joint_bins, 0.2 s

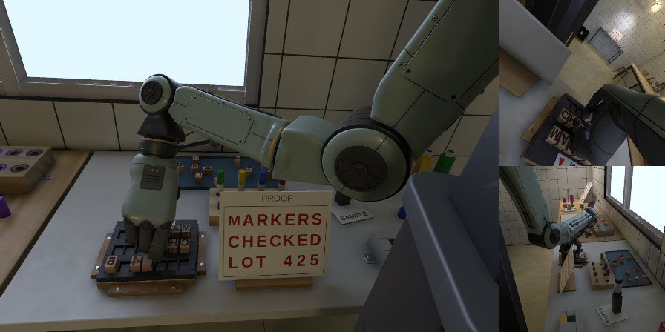R joints -72 11 82 33 -107 -120, 110 413 41, 1 12 -99, -96 -26 -4, 10, tips 22 35 129, 24 76 131, 8 53 83, -13 48 75. Torso joints 730. Base. Camera -239 199 470, 83 14 -54, 22 -97 8

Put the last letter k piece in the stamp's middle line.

128 128 130 128 127 129 20 128 128 128 128 128 128 128 127 131 128 128 129 128 128 128 128
